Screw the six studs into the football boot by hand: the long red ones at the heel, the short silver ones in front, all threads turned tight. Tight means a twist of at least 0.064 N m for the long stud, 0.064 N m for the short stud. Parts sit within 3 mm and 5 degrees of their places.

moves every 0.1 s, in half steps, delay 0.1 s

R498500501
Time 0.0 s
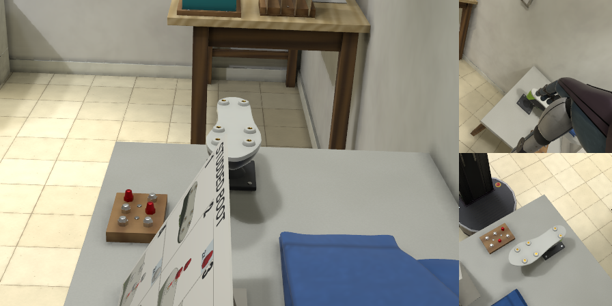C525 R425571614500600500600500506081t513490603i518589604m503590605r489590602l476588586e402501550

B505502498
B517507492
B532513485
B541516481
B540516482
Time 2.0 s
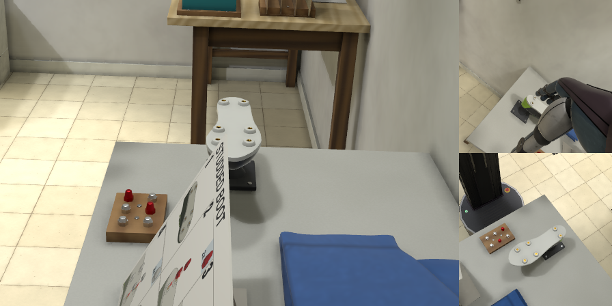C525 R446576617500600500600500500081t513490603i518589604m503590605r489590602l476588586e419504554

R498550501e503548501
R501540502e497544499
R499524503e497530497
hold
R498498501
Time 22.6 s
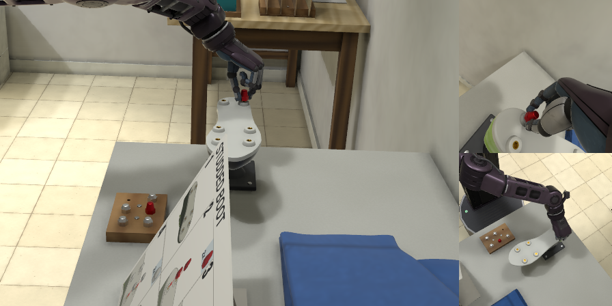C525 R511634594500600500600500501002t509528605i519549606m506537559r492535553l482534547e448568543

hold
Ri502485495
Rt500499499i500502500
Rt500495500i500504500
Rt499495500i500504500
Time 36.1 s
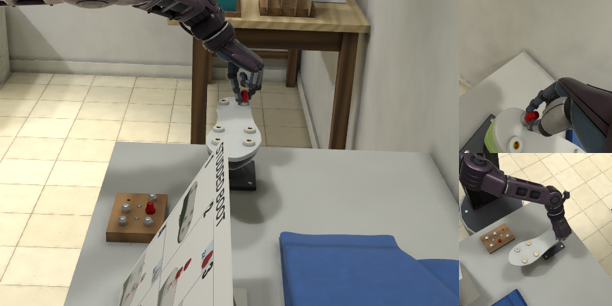C525 R511634594500600500600500501001t507529605i520548606m506537559r492535553l482534547e448568543

Rt510515495
hold
Rt508516494
Rt503498499i500502499
Rt502496499i500505499
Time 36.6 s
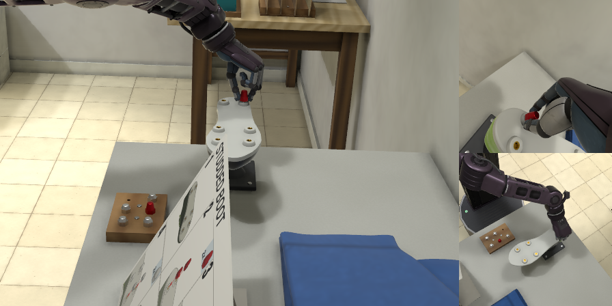C525 R511634594500600500600500501004t513527605i513550606m506537559r492535553l482534547e448568543

Rt500496500
Rt495498500i504502500
Rt490501500i509499500
Rt488505500i511496501
Rt492506500i508494500
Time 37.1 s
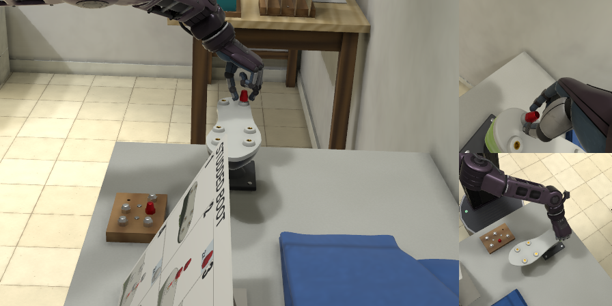C525 R511634594500600500600500501010t510523604i517554606m506537559r492535553l482534547e448568543

Rt499509500i501492499
Rt507512498i495487496
Rt511514497i493485495
Rt512509498i495490497
hold
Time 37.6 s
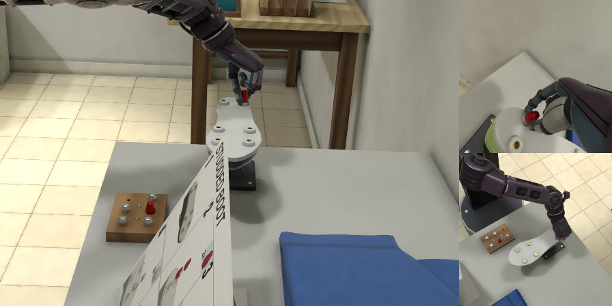C525 R511634594500600500600500501000t504531604i522546605m506537559r492535553l482534547e448568543

Ri496490496
Rt511511496i496489495
Rt511513495
Ri497488494
Rt510515494i497487494
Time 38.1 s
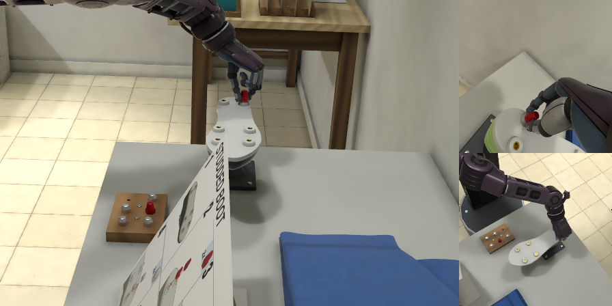C525 R511634594500600500600500501002t507528605i518548606m506537559r492535553l482534547e448568543

hold
hold
Rt502500500i500501500
Rt501497500i499504500
Rt501496500i500505500
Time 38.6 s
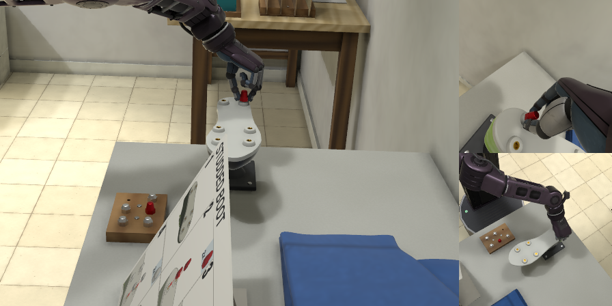C525 R511634594500600500600500501004t513527605i513550606m506537559r492535553l482534547e448568543

Rt497497500i502503500
Rt492500500i507500500
Rt488503500i510497500
Rt489505500i510495500
Rt496507499i504493499
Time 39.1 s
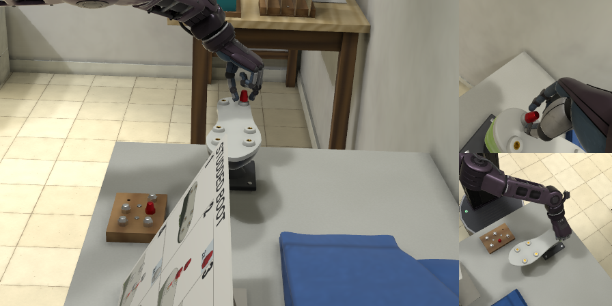C525 R511634594500600500600500501009t507524605i519554606m506537559r492535553l482534547e448568543

Rt505511499i498489498
Rt511514497i494485495
Rt513510499i495489497
Rt512509498i495491496
Ri495490496
